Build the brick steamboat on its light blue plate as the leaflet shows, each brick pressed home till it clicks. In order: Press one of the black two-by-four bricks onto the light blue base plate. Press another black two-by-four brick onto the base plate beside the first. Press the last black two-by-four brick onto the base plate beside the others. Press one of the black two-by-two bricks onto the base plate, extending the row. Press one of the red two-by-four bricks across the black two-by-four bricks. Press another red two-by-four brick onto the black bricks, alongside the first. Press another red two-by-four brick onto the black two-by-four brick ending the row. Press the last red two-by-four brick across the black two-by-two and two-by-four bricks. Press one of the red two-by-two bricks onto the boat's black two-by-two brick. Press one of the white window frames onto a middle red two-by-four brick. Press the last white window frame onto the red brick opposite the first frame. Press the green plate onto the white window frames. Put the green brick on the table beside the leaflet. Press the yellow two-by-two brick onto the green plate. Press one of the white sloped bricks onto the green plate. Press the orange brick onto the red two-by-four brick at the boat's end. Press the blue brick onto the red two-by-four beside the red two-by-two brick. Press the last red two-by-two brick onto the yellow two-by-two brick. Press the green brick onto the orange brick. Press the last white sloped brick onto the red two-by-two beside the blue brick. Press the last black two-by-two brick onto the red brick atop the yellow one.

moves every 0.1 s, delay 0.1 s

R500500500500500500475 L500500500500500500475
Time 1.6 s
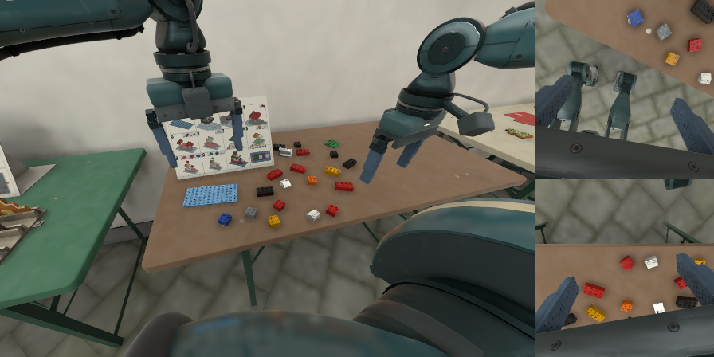C540 R562558327500600500411500455110e609493269 L472544322500600500589500545110e418499270 E473540

L494503495
L485509488
L473515478500499500500
L462521470500498500500
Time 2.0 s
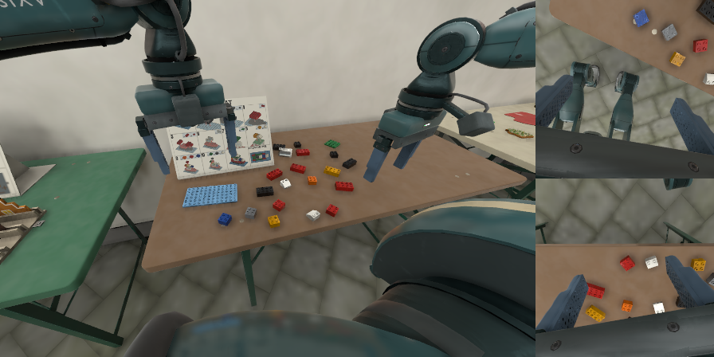C540 R562558326500600500411500455085e609493269 L467546319500600501589500545110e414500268 E473540

L456524465500496500500
L455525463499495500500e454510464
L455526463499495500500e457511461
L455526463499496500500e460514458
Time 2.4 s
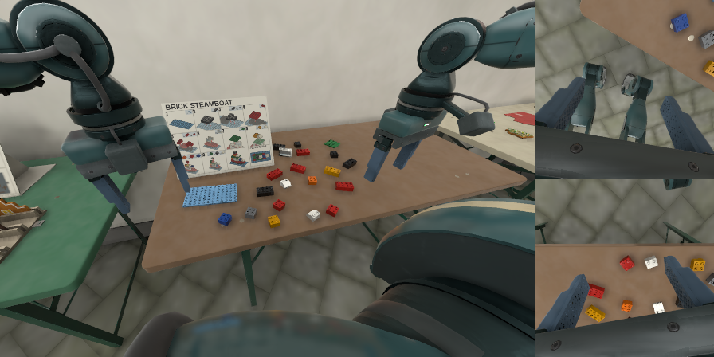C540 R562558326500600500411500455085e609492269 L448556304500600501586500550085e394504255 E473540

L455526463499495500500
L454526463500495501500
L455525463500495501500
L455525463499495500500e477522447
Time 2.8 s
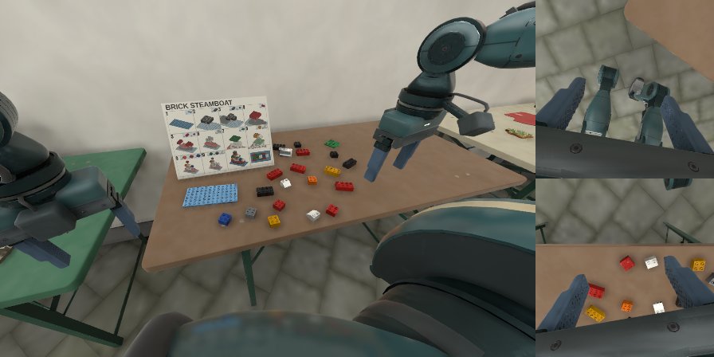C540 R562558327500600500411500455085e609493269 L429568288500600501583500556085e377511236 E473540

L454526463499495500500e481523442
L455525464500495500500e487526441
L455525463499495501500e492528440
L455525463499495501500e499526441
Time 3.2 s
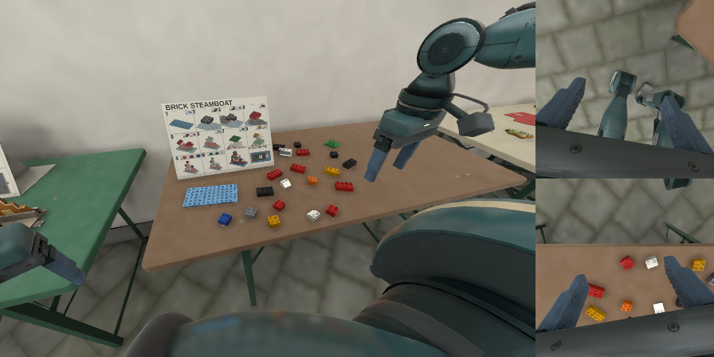C540 R562558327500600500411500455085e609493269 L409579272501600501578499562085e369522211 E473540

L455525464499496500500
L457524464500497500500
L464520470500497501500
L472515477
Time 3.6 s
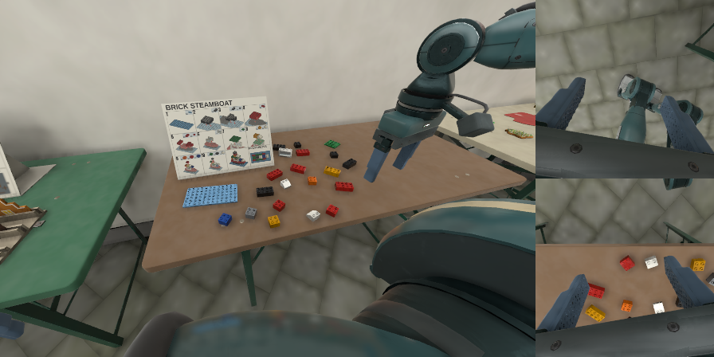C540 R562558327500600500411500455085e610493269 L390590257501600501575499566085e370534186 E473540

L484509487
L493504495
hold
hold
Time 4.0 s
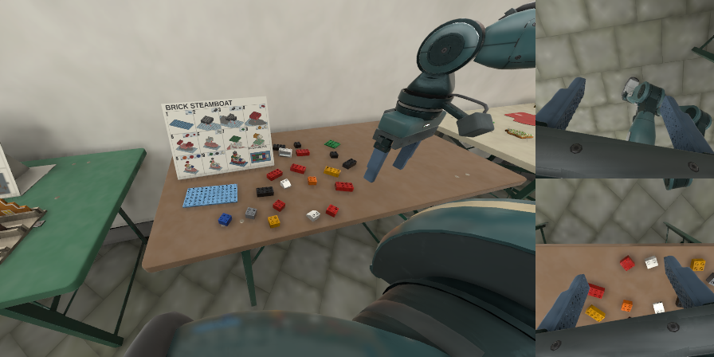C540 R562558327500600500411500455085e609493269 L384593252500600500574500567085e374538177 E473540

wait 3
R501501501
R503503502500502502500e504507500
R505506503500503503500e509515500
R506510504500504504500e513521502
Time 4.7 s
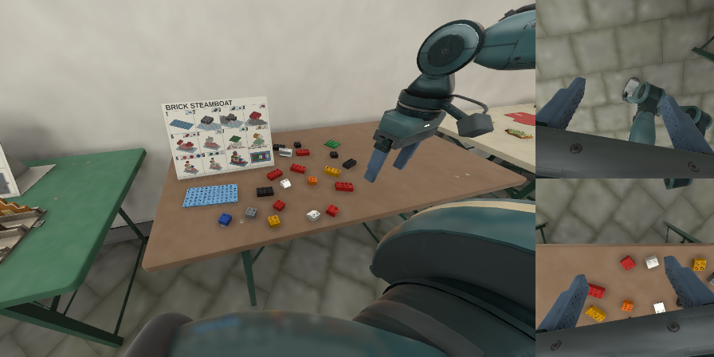C540 R562558327499600500410499456085e610494269 L384593252500600500574500567085e373537177 E473540

R506514506499505506500e515525504
R505518508499506507500e515531507
R504523510498506506500e515536510
R500526511498505506500e513540515
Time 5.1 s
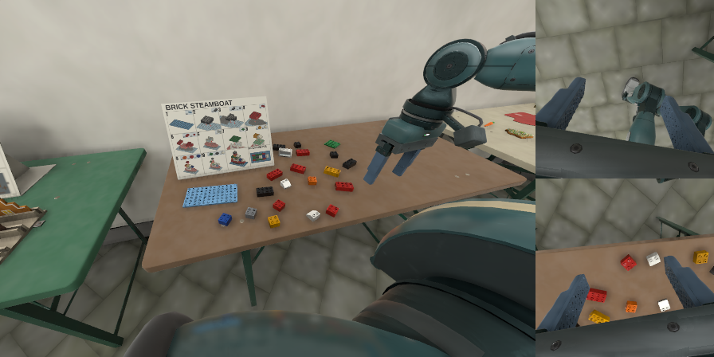C540 R565564329491600499408491463085e616504270 L384593252500600500574500567085e373537177 E473540

R494528511497503506500e510541519
R488530512497502505500e505541524
R483530513497501503500e500540529
R479528514498499501500e495535532
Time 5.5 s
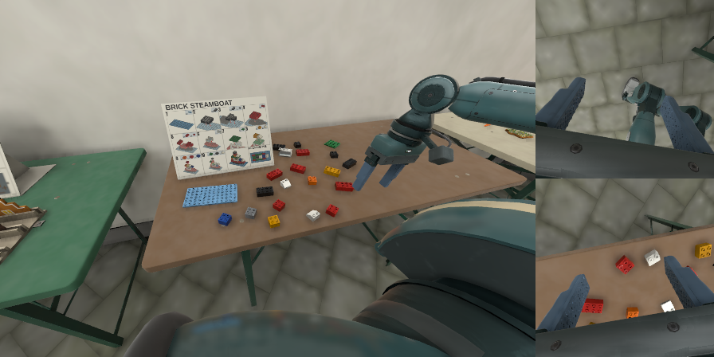C540 R563576334482598496407481468085e620522278 L384593252500600500574500567085e373538177 E473540

R475526514499497499500e491530535
R474522514499496497500e486523537
R474518515501495495500
R475514514502495494500
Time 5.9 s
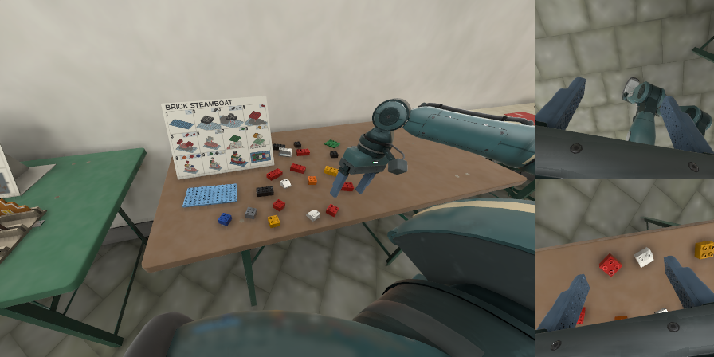C540 R552587340483598492408482465085e617535293 L384592252500600500574500567085e373537177 E473540

R478510513503495494500e482506529 Le500500499
R481506513504495494500e483500526
R484503514505496493500e483497524
R488503510504497494500e486496518
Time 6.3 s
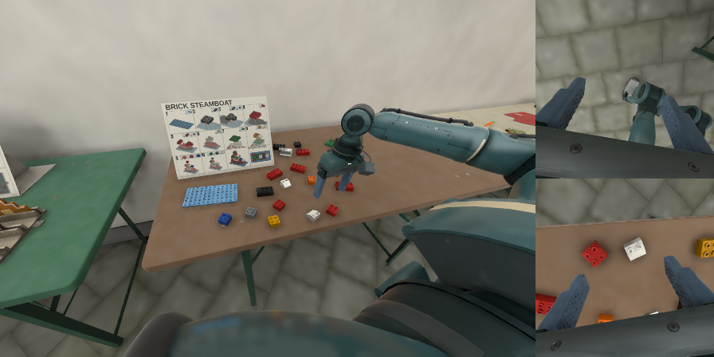C540 R543592346492600495410491458085e609538306 L384593252500600500574500567085e373537177 E473540

R492502506503498496500e490496511 Le500498500
R495500504502499497500
hold
hold
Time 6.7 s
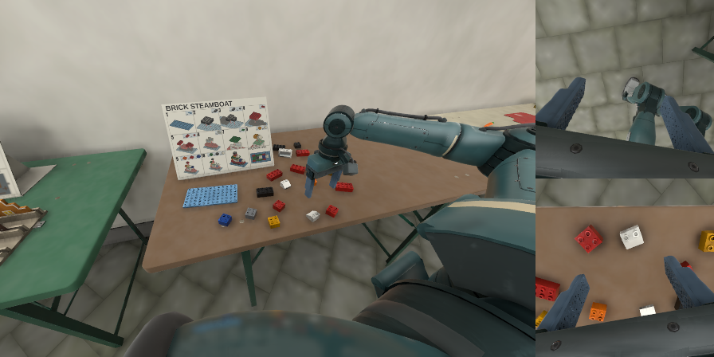C540 R539593349500600500411500455085e604538312 L384594252500600500574500567085e373538177 E473540

R500500500
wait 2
B500499501
B501495503
B503491505
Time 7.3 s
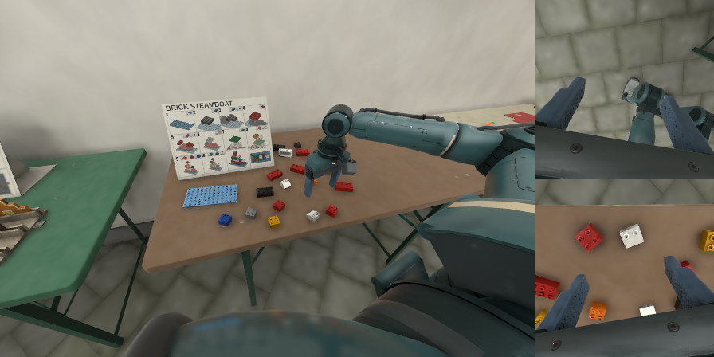C540 R539593350500600500411500455085e604538312 L384593252500600500574500567085e373538177 E473540

B504486508
B505482510
B506479513
B507475515
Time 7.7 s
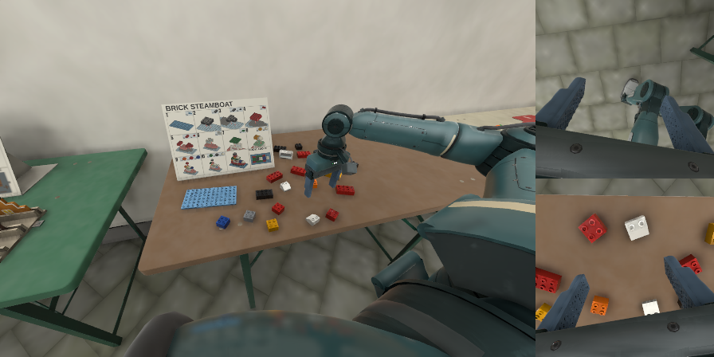C540 R539593350500600500411500455085e604538312 L384593252500600500574500567085e374538177 E473540

B508472517
B509469518
B509467519
B510465520
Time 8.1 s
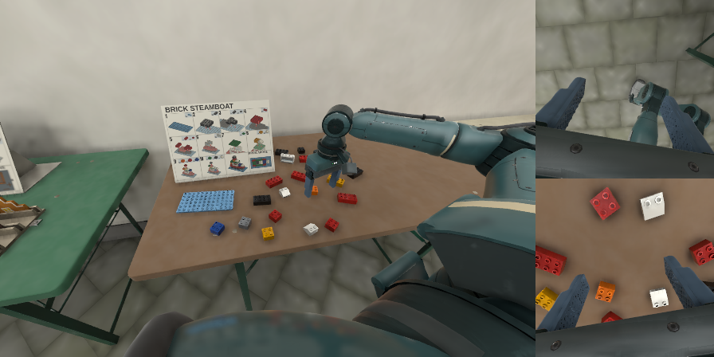C540 R539593350500600500411500455085e604538312 L384593252500600500574500567085e373538177 E473540

B510464521
L500500500 B511462523
B511462523
B511462523
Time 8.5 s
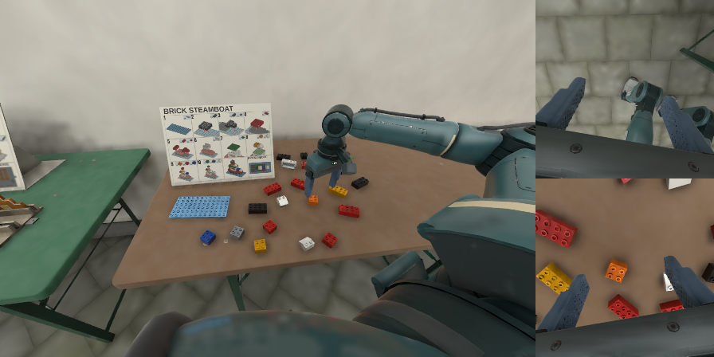C540 R539593349500600500411500455085e604538312 L384593252500600500574500567085e373538177 E473540

B510463521
B510464521
B510466520
B510468519
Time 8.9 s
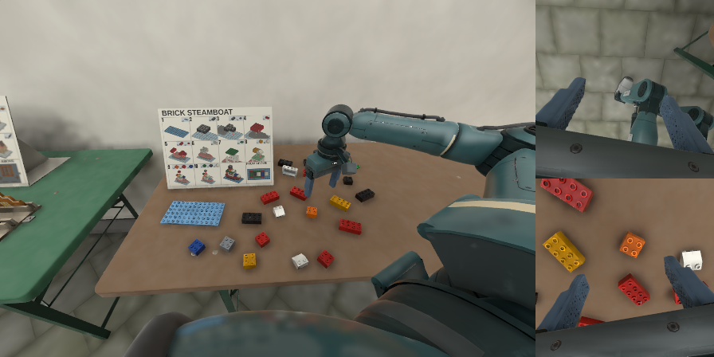C540 R539593350500600500411500455085e604538312 L384593252500600500574500567085e373538177 E473540

B509470518
B507472516
B506476514
B505480512
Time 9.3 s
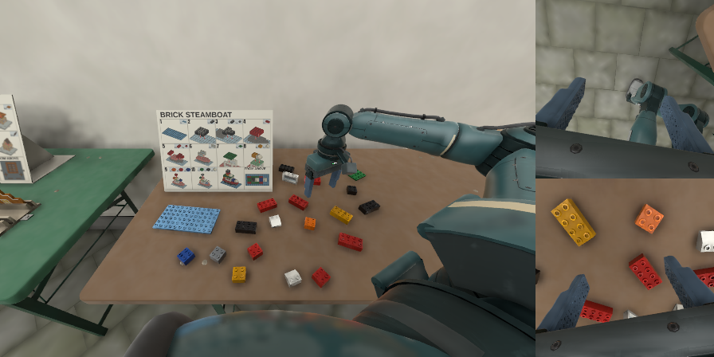C540 R539593349500600500411500455085e604538312 L384593252500600500574500567085e373538177 E473540

B505484510
B504488507
B502492505
hold
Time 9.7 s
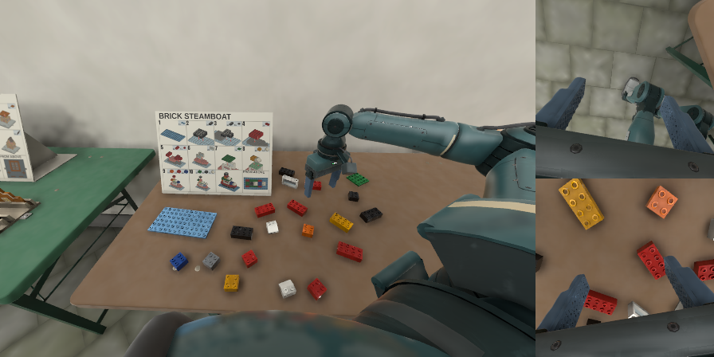C540 R539593349500600500411500455085e604538312 L384593252500600500574500567085e373538177 E473540

hold
hold
hold
hold
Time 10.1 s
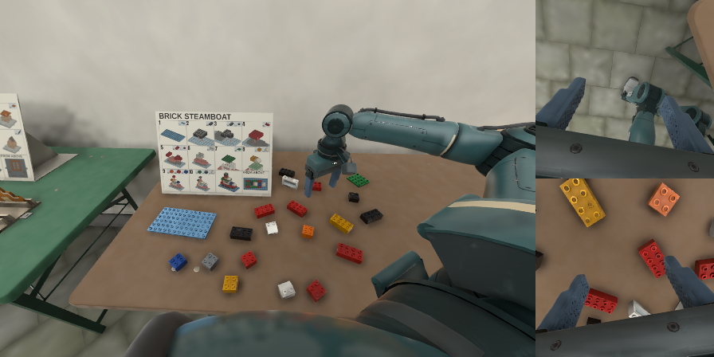C540 R539593350500600500411500455085e604538312 L384593252500600500574500567085e373538177 E473540

E506500
E526500
E557500
E584501
E594501
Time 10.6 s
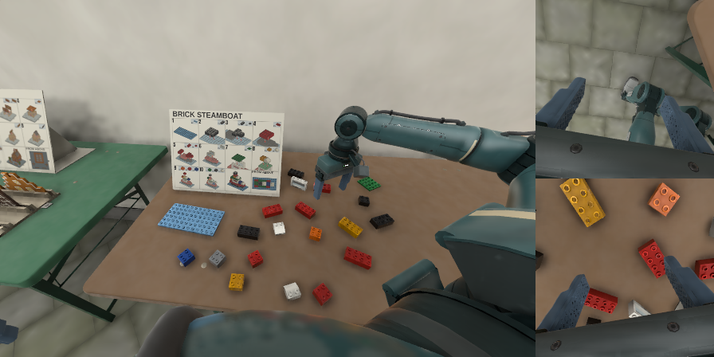C540 R550593345500600500407500463085e611538302 L387593263500600500580500560085e369538189 E478540

E582501
E552500
hold
hold
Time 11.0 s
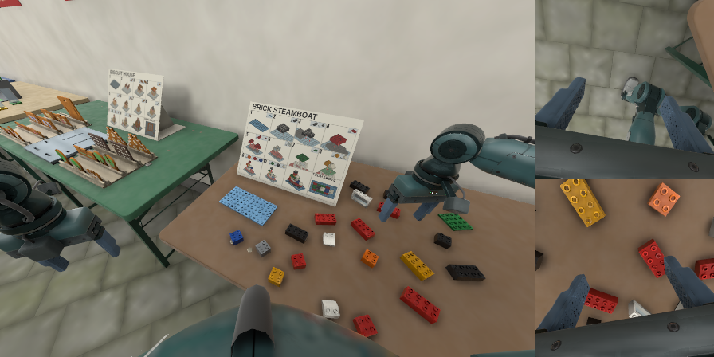C540 R587593320500600500400500498085e630538258 L405593299500600500596500529085e363537236 E498540

hold
hold
hold
hold
R501499510500499500468
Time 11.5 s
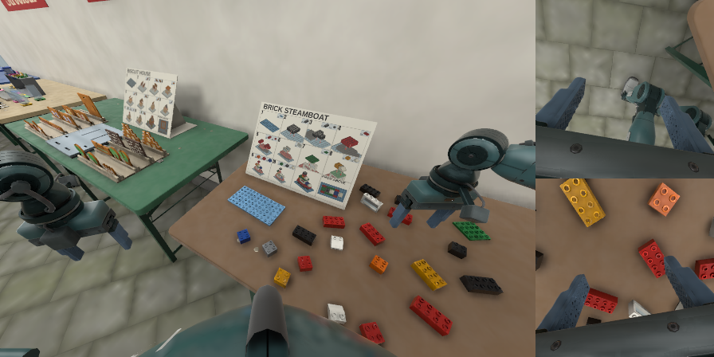C540 R590593317500600500400500501085e630538254 L408593302500600500597500526085e364537240 E500540

R502498521500497500500
R503501536500491500500
R505506548500484500500
R505509554500479500500
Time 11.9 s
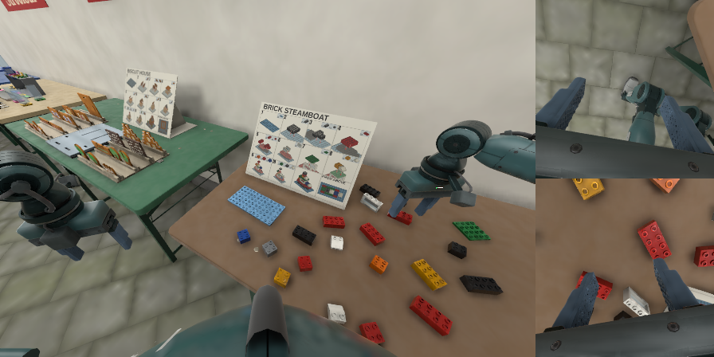C540 R591593329500600499400500491058e628538261 L408593302500600500597500526085e364538240 E500540

R505510556501476500500
R506509557501475500500e473500543
R506509557501476500500
R506508556501480500500
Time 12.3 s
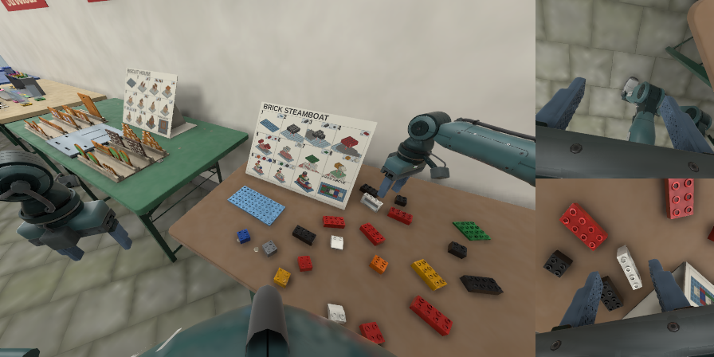C540 R593597353500600499409499458053e618539279 L408593302500600500597500526085e364537240 E500540

R505510551501484500500
R503513535501491499500
R502515519
R502511508
